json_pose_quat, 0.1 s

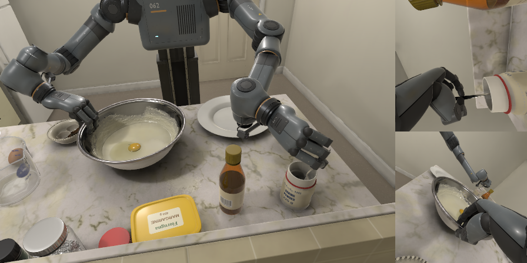R 500 -308 86, 6 20 -98, 31 92 21, 6, tips 17 40 123, 25 62 124, 6 64 124, -14 66 120. L 831 257 157, 38 82 -42, -91 26 -31, 0, tips 17 -34 108, 24 -51 109, 6 -45 66, -13 -41 59. Camera 1156 -31 519, -79 7 -61, 13 99 -6
{"right": {"position": [0.500, -0.308, 0.086], "rotation": [0.015, 0.162, 0.981, 0.107], "gripper": 0.006, "thumb": [0.017, 0.040, 0.123], "index": [0.025, 0.062, 0.124], "middle": [0.006, 0.064, 0.124], "ring": [-0.014, 0.066, 0.120]}, "left": {"position": [0.831, 0.257, 0.157], "rotation": [0.495, -0.571, 0.621, 0.207], "gripper": 0.000, "thumb": [0.017, -0.034, 0.108], "index": [0.024, -0.051, 0.109], "middle": [0.006, -0.045, 0.066], "ring": [-0.013, -0.041, 0.059]}}

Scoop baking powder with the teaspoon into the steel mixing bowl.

{"right": {"rotation": [0.015, 0.161, 0.981, 0.105], "gripper": 0.000, "thumb": [0.018, 0.046, 0.121], "index": [0.025, 0.058, 0.123], "middle": [0.006, 0.063, 0.124], "ring": [-0.014, 0.065, 0.120]}, "left": {"position": [0.831, 0.257, 0.140], "rotation": [0.485, -0.575, 0.626, 0.204], "thumb": [0.019, -0.039, 0.105], "index": [0.024, -0.048, 0.107], "middle": [0.006, -0.045, 0.065]}}
